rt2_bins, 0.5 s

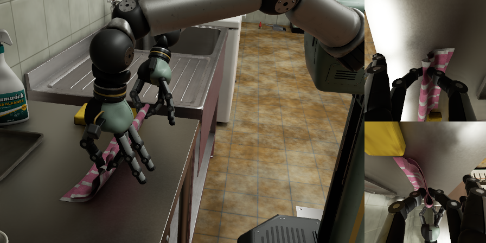R 594 346 94, 13 66 -74, -99 8 -11, 0, tips 0 -7 146, 23 78 145, 0 9 148, -23 78 145. L 608 612 99, 9 1 -100, 99 -8 9, 0, tips 0 13 145, 23 -84 143, 0 -3 147, -23 -87 141. Camera 381 1247 529, 11 -89 -45, -99 -14 4

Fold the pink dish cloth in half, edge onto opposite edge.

0 81 132 88 127 146 127 255 128 128 128 128 128 128 128 128 128 128 128 128 76 133 83 129 141 128 254 128 128 128 128 128 128 128 128 128 128 128 128
